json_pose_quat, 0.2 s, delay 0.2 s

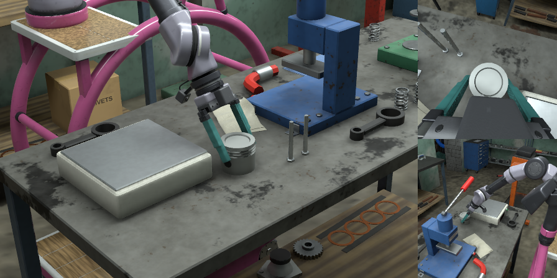R 257 737 44, -9 51 -86, 98 18 0, 80. Camera 1138 1729 756, -56 -69 -46, -77 64 -3
{"arm": {"position": [0.257, 0.737, 0.044], "rotation": [0.205, -0.617, -0.740, -0.171], "gripper": 0.080}}

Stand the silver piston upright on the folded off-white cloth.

{"arm": {"position": [0.257, 0.737, 0.038], "rotation": [0.205, -0.619, -0.738, -0.172]}}
